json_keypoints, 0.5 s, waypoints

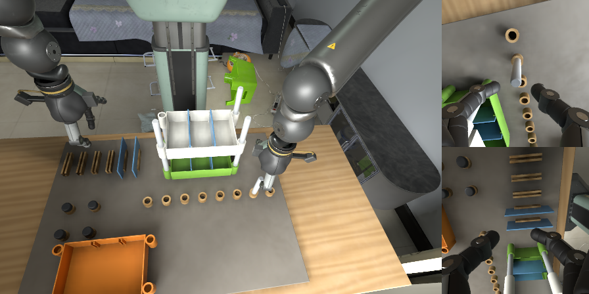R 394 -241 983, -1 0 -100, -100 0 1, 38, tips 0 -29 145, 23 101 131, 0 27 146, -23 102 129. L 513 213 912, -3 1 -100, 96 -26 -4, 38, tips 0 29 145, 23 -102 129, 0 -27 147, -23 -103 129. Base. Camera 778 10 1458, -55 14 -82, 12 99 9
{"right": {"points": [395.2, -241.0, 1103.0, 423.3, -241.4, 982.7, 365.0, -241.1, 983.2], "thumb": [0.0, -29.2, 144.8], "index": [23.0, 101.2, 130.5], "middle": [0.0, 26.8, 146.4], "ring": [-23.0, 102.5, 129.1]}, "left": {"points": [516.8, 211.8, 1032.0, 540.7, 205.9, 911.1, 484.8, 220.9, 913.2], "thumb": [0.0, 28.9, 145.2], "index": [23.0, -102.5, 129.0], "middle": [0.0, -26.7, 146.7], "ring": [-23.0, -102.6, 129.3]}, "base": [0.0, 0.0, 0.000]}

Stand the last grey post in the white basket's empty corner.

{"right": {"points": [395.5, -241.6, 1102.9, 423.4, -241.3, 982.5, 364.9, -241.1, 983.2], "thumb": [0.0, -28.8, 144.8], "index": [23.0, 103.5, 129.0], "middle": [0.0, 26.9, 146.3], "ring": [-23.0, 102.1, 129.6]}, "left": {"points": [516.9, 211.8, 988.0, 531.3, 208.4, 867.4, 494.2, 218.4, 868.8], "thumb": [0.0, 17.9, 145.2], "index": [23.0, -101.7, 129.6], "middle": [0.0, -17.1, 146.7], "ring": [-23.0, -101.7, 129.4]}, "base": [-0.1, -0.3, 0.000]}
